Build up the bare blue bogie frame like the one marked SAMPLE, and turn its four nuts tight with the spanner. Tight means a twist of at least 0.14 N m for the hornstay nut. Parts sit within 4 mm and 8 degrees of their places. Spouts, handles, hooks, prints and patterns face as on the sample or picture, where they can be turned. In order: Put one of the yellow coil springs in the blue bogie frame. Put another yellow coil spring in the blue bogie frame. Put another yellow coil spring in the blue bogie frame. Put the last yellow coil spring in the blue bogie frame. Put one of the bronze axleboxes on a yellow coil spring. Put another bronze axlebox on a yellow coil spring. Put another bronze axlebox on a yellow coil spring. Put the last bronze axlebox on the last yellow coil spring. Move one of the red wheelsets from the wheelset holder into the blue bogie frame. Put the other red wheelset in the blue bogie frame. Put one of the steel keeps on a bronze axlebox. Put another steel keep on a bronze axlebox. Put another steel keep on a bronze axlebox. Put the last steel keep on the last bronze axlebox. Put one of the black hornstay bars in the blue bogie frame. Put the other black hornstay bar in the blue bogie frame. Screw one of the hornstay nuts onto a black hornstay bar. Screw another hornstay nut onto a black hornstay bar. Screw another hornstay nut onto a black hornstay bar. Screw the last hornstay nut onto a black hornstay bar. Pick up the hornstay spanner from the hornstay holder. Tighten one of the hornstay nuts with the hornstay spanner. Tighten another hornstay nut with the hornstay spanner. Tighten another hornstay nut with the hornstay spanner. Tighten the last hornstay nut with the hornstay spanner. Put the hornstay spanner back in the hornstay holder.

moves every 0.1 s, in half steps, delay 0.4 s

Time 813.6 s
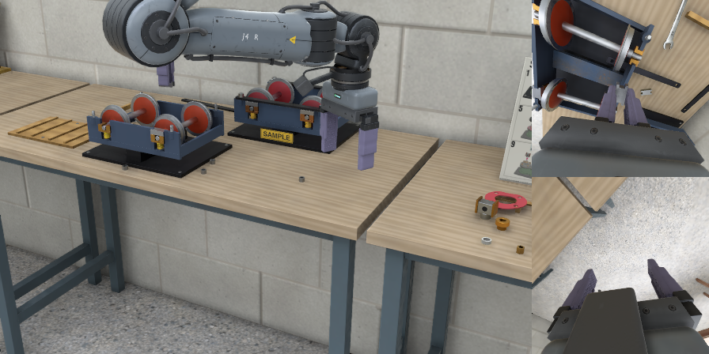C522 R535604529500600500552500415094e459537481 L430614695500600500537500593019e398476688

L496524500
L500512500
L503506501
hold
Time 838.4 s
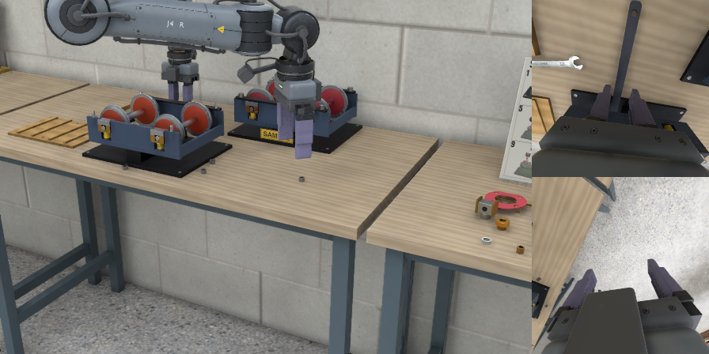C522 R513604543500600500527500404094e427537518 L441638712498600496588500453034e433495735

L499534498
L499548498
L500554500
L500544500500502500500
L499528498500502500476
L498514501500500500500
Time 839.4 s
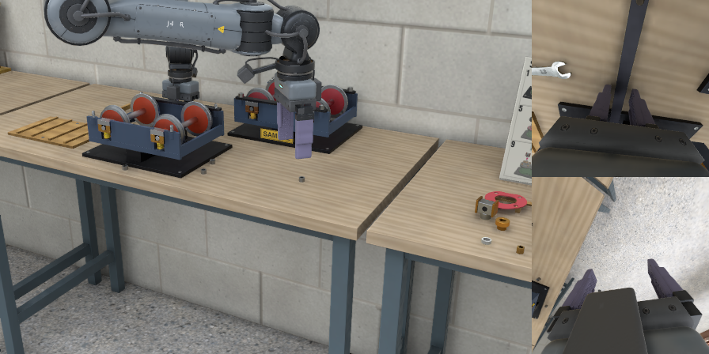C522 R513604543500600500527500404094e427537518 L440651712498600495588500452034e438507732

hold
hold
hold
L501494502
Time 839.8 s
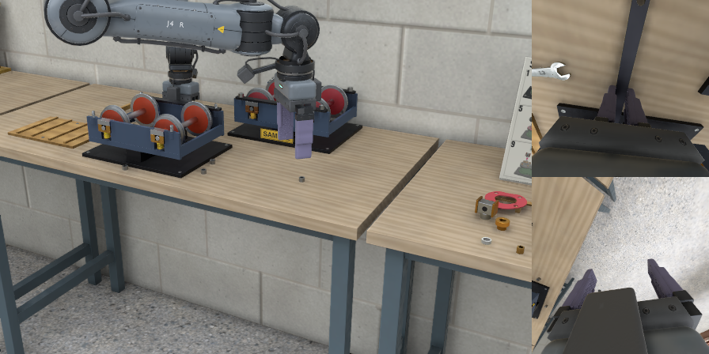C522 R513604543500600500527500404094e427537518 L441652712498600495588500452019e438507732

L504488507
L514490529
L527494551
L534496564
L535496565
L532494560
L527490549
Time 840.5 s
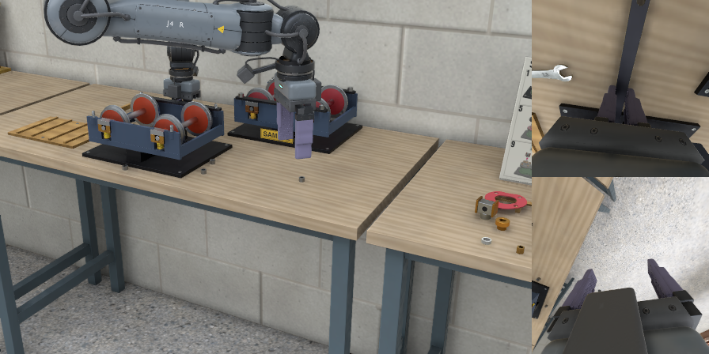C522 R513604543500600500527500404094e426537518 L443650716498600495588500452019e438505732

L514468529
L504444509
L499424503
L498414501
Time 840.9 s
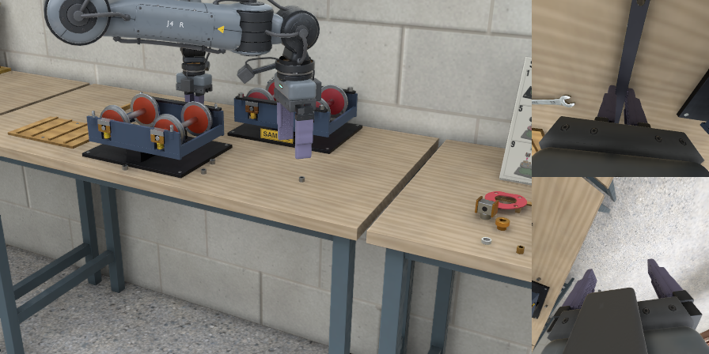C522 R513604543500600500527500404094e426537518 L450649729498600495588500452019e440504733

L500410500
L500416500
L500430500
L500446500
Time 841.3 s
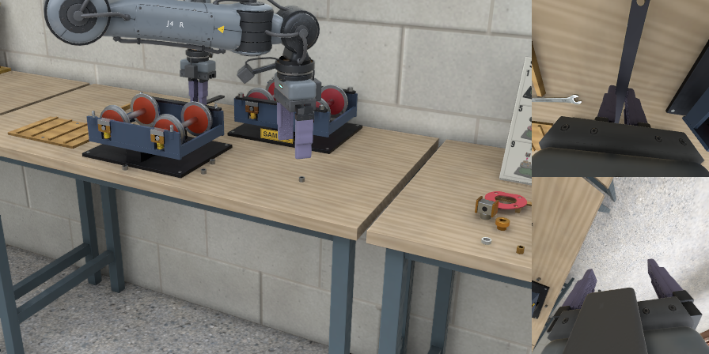C522 R513604543500600500527500404094e426537518 L451636731498600496588500452019e433490735

L502464499
L500478500
L500488500
hold
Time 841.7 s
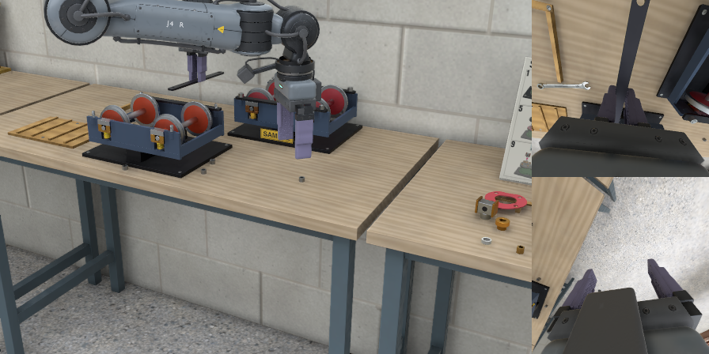C522 R513604543500600500527500404094e426537518 L451619731498600495588500452019e426477735

hold
L500500500
hold
hold
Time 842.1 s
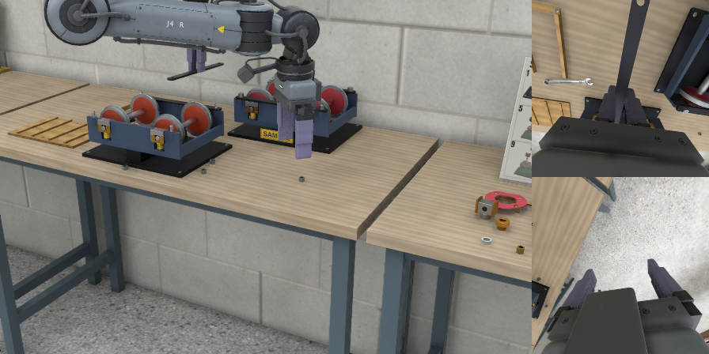C522 R513604543500600500527500404094e426537518 L451615731498600495588500452019e424475734

B497497504
B488490517
B476480533
B466471547
B460466555
B460465557
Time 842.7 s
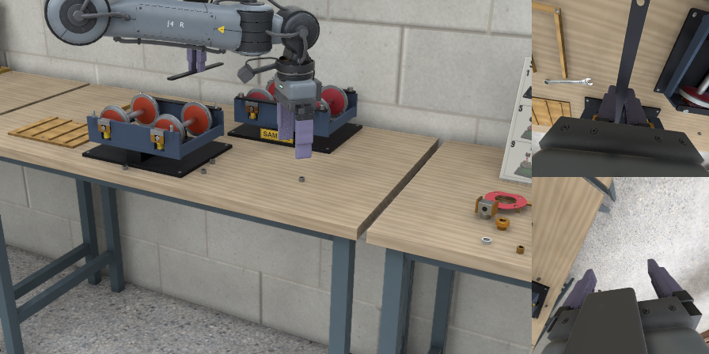C522 R513604543500600500528500404094e427537515 L450615731498600495588500453019e420475731

B464468551
B472476539
B483486524
hold
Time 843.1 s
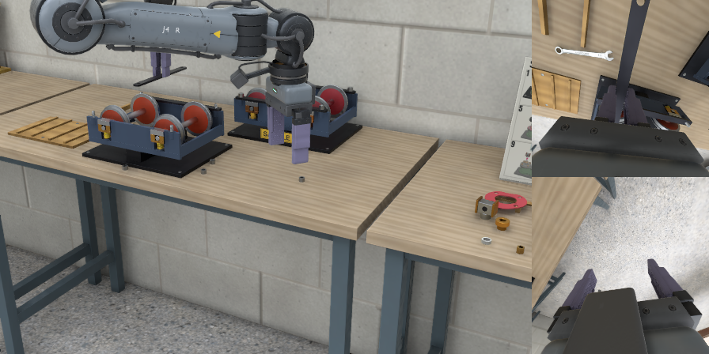C522 R508604534500600500542500409094e428537493 L418615711498600495594500467019e387475705

hold
hold
hold
hold
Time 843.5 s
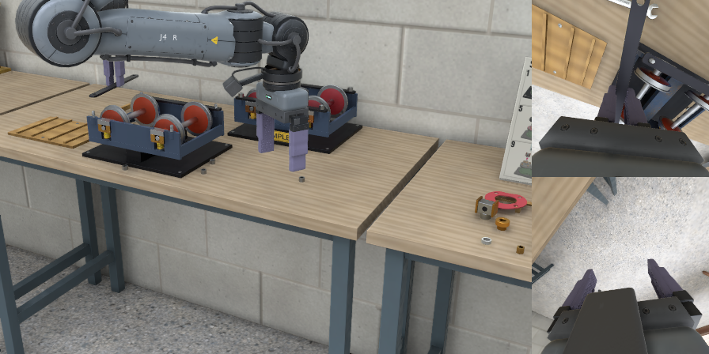C522 R506604527500600500551500414094e430537481 L398615693499600495597500477019e372475690

hold
L503490492500490500500
L508484480500480500500
L514484469502472499500
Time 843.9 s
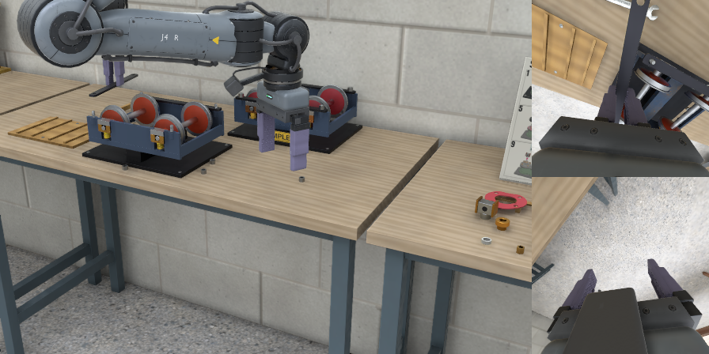C522 R507604528500600500551500414094e430537482 L399615695499600495597500476019e373475691

L518490460502468499500
L518494455500466500500
L518498455500466500500
L518498455501466502500
